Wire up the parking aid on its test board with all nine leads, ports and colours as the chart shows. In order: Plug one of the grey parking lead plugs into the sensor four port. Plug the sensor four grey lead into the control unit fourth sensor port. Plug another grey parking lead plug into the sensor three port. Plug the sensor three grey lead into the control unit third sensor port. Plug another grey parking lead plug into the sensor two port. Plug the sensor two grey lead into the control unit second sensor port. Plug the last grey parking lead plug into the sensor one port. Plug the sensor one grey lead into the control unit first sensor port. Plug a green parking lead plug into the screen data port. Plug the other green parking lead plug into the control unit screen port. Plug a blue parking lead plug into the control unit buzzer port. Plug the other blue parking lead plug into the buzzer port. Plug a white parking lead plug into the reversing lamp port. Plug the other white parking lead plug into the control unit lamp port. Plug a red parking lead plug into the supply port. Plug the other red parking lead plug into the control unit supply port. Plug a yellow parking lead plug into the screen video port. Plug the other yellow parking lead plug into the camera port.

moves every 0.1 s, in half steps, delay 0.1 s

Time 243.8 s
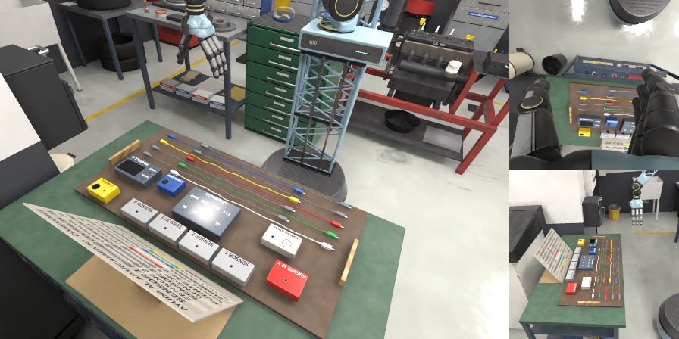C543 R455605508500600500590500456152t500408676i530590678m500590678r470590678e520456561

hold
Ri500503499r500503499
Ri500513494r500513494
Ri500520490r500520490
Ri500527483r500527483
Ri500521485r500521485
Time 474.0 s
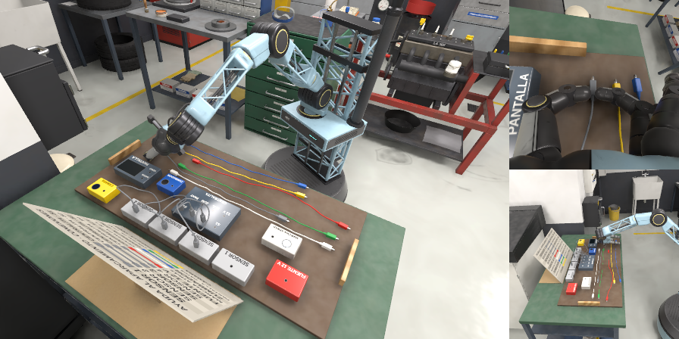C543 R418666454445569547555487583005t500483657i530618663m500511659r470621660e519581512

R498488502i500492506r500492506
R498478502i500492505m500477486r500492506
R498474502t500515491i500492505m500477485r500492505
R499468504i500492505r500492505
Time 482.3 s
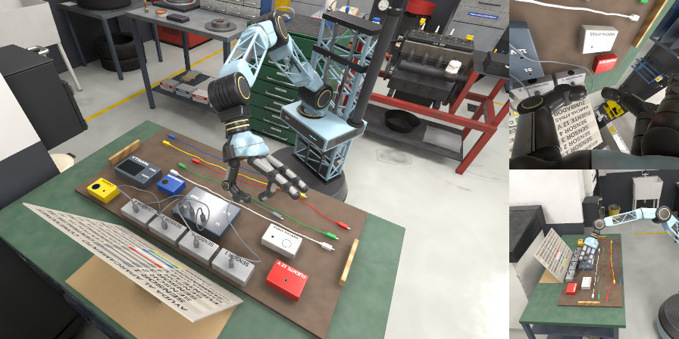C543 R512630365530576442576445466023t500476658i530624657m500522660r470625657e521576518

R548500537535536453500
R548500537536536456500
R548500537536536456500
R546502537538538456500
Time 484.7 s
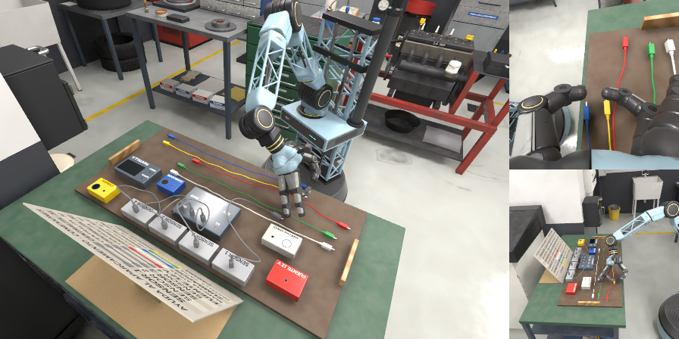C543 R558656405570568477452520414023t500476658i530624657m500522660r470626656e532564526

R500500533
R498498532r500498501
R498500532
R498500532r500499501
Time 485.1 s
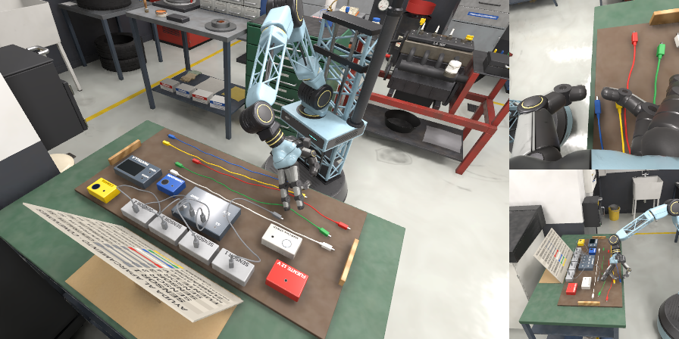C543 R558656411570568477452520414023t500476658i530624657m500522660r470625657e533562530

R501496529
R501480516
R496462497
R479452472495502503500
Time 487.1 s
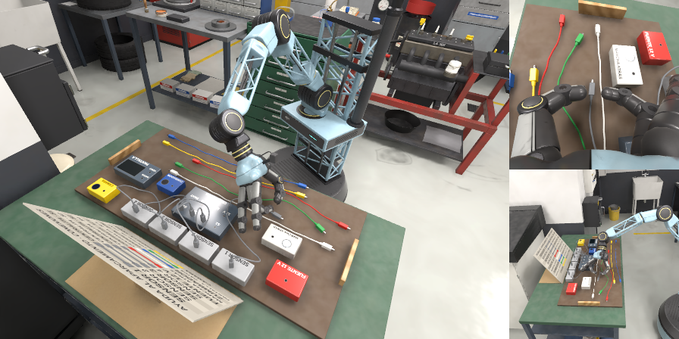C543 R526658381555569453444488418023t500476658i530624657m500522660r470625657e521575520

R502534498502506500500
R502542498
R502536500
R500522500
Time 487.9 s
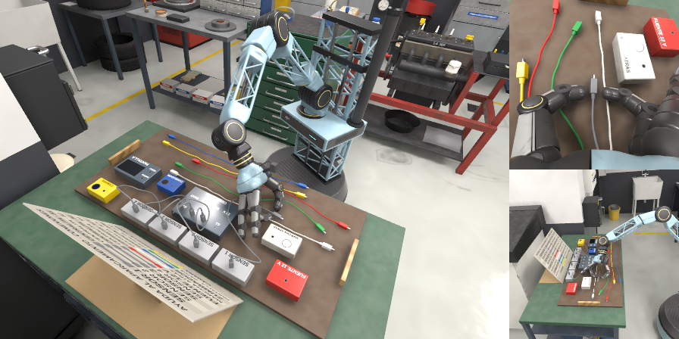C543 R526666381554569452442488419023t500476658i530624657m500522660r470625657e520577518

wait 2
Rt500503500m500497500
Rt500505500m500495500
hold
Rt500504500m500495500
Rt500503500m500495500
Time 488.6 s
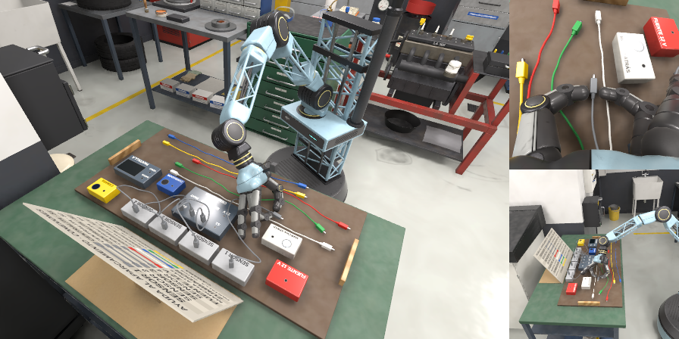C543 R526666381554569452442488419013t500480658i530624657m500517660r470625657e520577518

Rt500503500m500495500
Rt500504500m500495500
Rt500499500m500499500
Rt500504497i500497503m500493496r500497503
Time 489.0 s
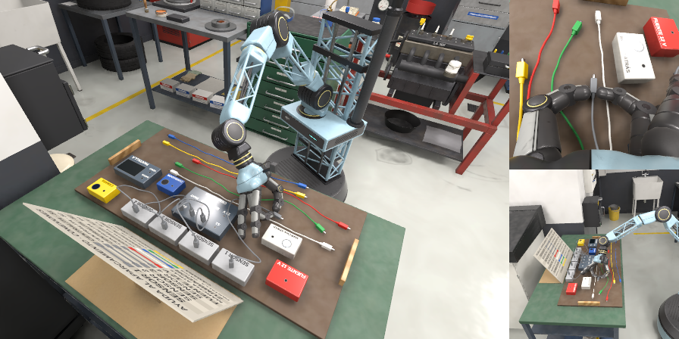C543 R526666381554569452442488419008t500482659i530624657m500513661r470625657e520577518

Rt500509494i500493506m500485490r500493506
Rt500513491i500493506m500479486r500493506
Rt500513492i500492506r500493506
R502498502500500500500i500492506m500479486r500492506
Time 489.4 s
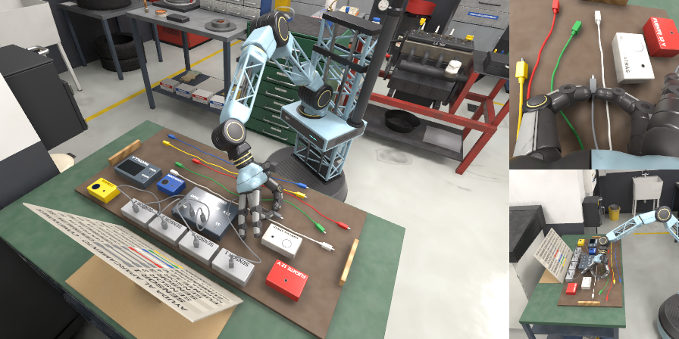C543 R526666381553569451442488419005t500483657i530617663m500512659r470622660e520576518

R502492502t500515492i500492506m500477486
R500482502t500515491i500492505r500492506
R498476502i500492505r500492506
R498470502i500492505m500477485r500492505
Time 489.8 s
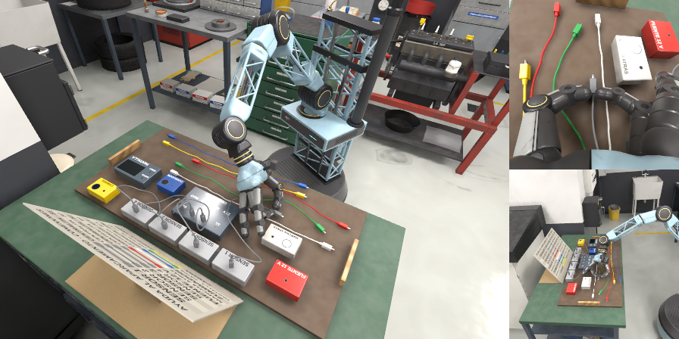C543 R526664381553569451442488419005t500483658i530608670m500511659r470614665e520576519

R498468502i500492505r500492505
R498472502r500492505
R498480502r500492505
R498488500r500492504
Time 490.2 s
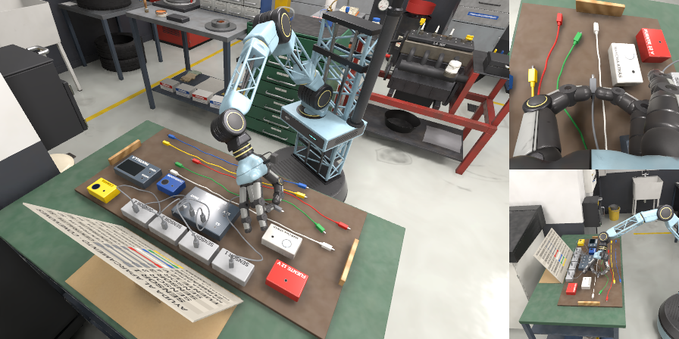C543 R526657382553569451442488419005t500483658i530599675m500511659r470603673e522573520

R500494500
hold
Rr500497501
hold
R496484499500498502500
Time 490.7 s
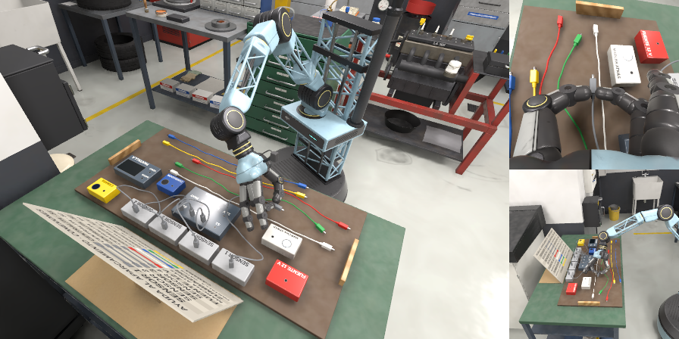C543 R526657381553569451442488419005t500483658i530599675m500511659r470596676e522573520

R491458496497498508500
R483424493493494519500
R475400490489488530500
R466392484486482542500
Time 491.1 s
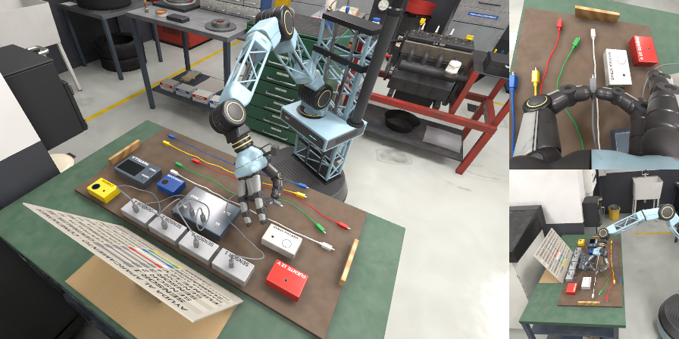C543 R523646380549572451446480418005t500483658i530599675m500511659r470595676e527569522

R459402481487478552500
R457422478485476560500
R455444478487474563500
R455466480489472563500
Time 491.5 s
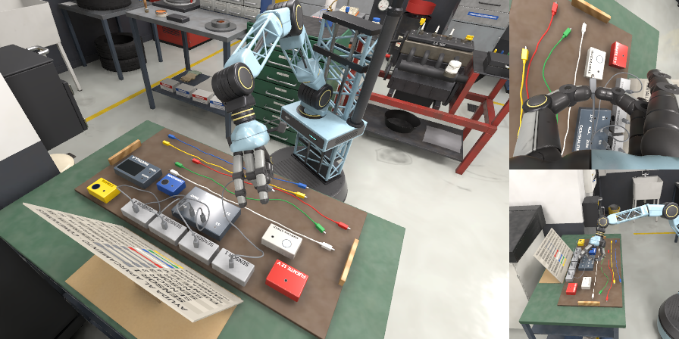C543 R515629377531580449468459415005t500483658i530599675m500511659r470595676e533566521

R457488480493472564500
R459506479495472564500
R461518481499472565500
R459528481501472565500
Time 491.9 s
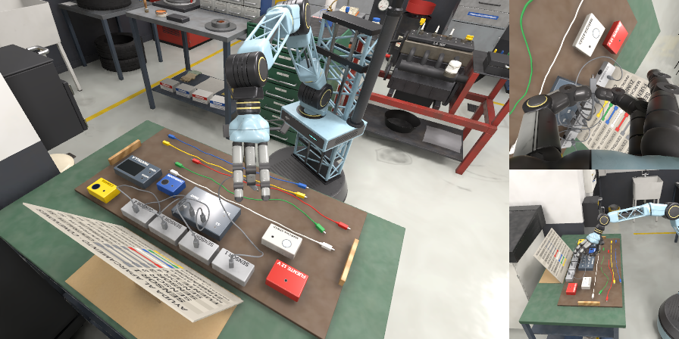C543 R505626372501585448512448415005t500483658i530599675m500511659r470595676e541564518

R459534481503472565500
R457544480507472564500
R455552478511474565500
R455560478512476561500
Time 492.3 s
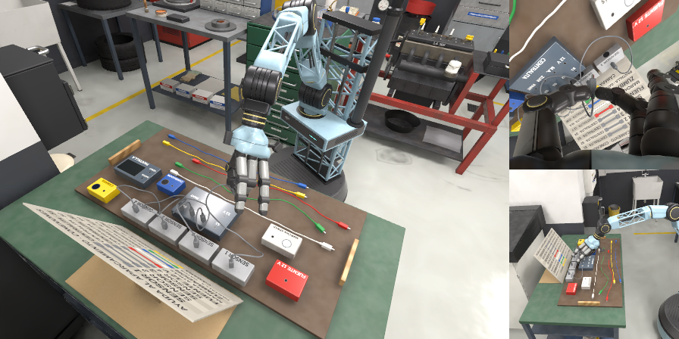C543 R495633368474582448549465420005t500483658i530599675m500511659r470595676e547564514

R457566478511480555500
R460564483509484542500
R470560487507490528500
R479544494505496517500
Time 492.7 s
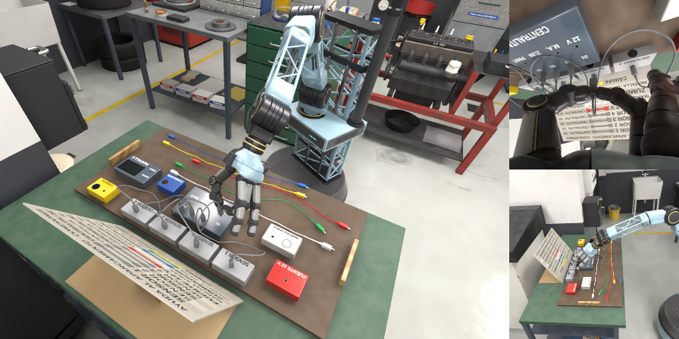C543 R486645364455573449568491427005t500483658i530599675m500511659r470595676e550567506

R492524499
R500508500
hold
hold
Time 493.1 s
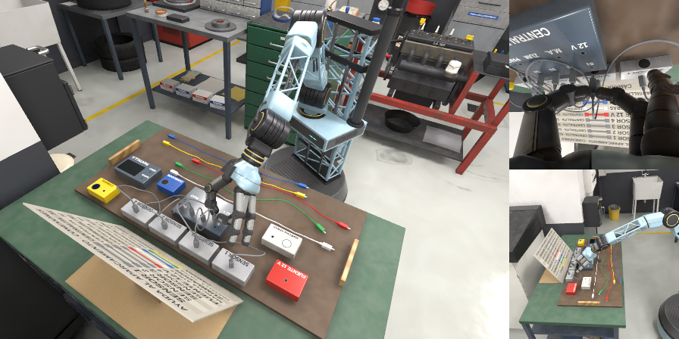C543 R484649363452572450569495427005t500483658i530599675m500511659r470595676e551568505

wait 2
R498506502498500500500
R497512504e491500505
R497514504498500502500e491500505
R500514502e496502499
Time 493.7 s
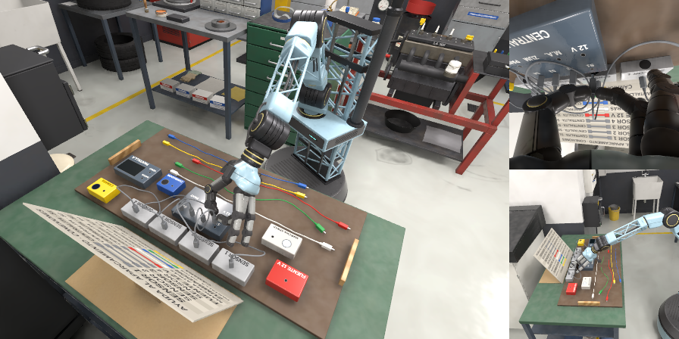C543 R484651364451571449568495427005t500483658i530599675m500511659r470595676e550568505

R502512500e501502496
R500512500e501502496
R500510500e501502496
R502512500e501502496
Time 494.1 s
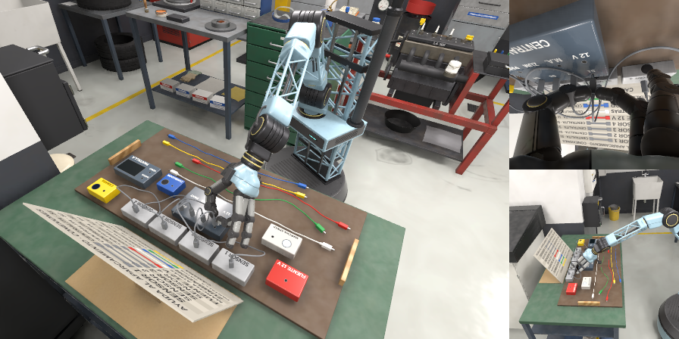C543 R484653364451571449569495427005t500483658i530599675m500511660r470595676e550569505

Re500502498
R500508500
hold
hold
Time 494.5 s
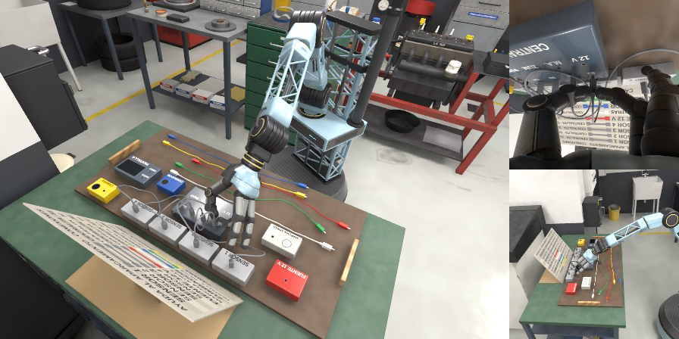C543 R484654364451570449569495427005t500483658i530599675m500512660r470595676e551569504

R500510498
R498514498
R498516498
R498518498
R500520498
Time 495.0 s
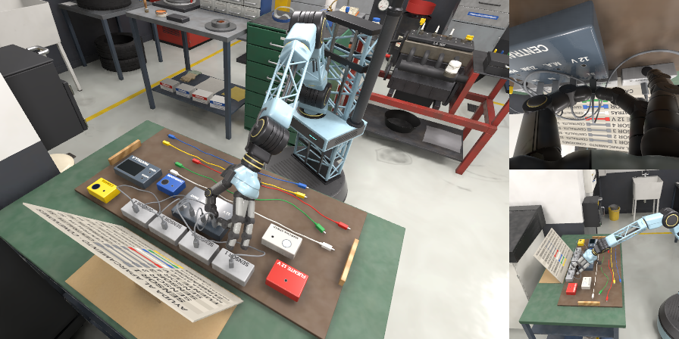C543 R484654364451570448569495427005t500484657i530599675m500512660r470595676e551569504

R500520498
R498520498
hold
hold
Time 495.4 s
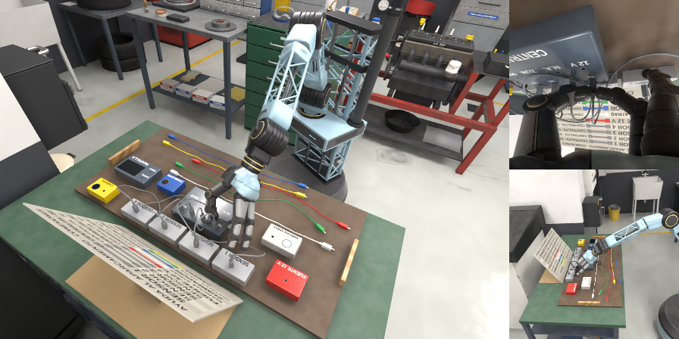C543 R484656363451570449569495427005t500483657i530599675m500512660r470595676e551569503

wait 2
R500508498t500508496m500487493
R500504498t500501500m500499500
Rt500499500m500501500
R500500500
R508482510t500499500m500501500
R519458522t500498500m500501500
R531428534t500495500i500503498m500506500r500504498
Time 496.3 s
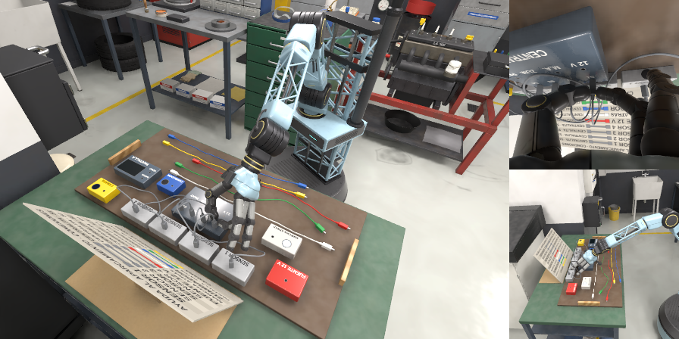C543 R485654364451571449569495427008t500482657i530599675m500513660r470595676e552567506

R530414540504498501500t500493500i500514491m500509500r500515492e511460555
R503404543513492508500t500495500i500519487r500520489
R468408545523486518500i500516489r500519488
R444434543536478527500i500512491r500514490
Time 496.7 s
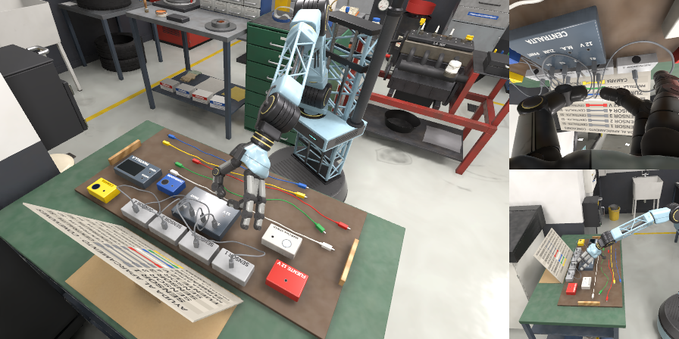C543 R488636373450571450571502430022t500476657i530614666m500521660r470612667e553560516

R432462539543474530500i500508494r500509492
R429486536547472531500i500505496r500506495
R431492536547472531500i500502498
R433494537548472529500i500501499
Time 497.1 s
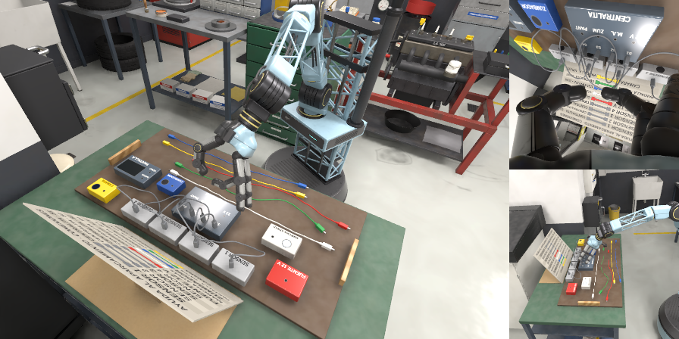C543 R474629381443573462579536451023t500475657i530624658m500522660r470624658e548562517

R433496535548472529500
R433498535550472527500i500503497
R435498535550472525500
R435502533551472523500
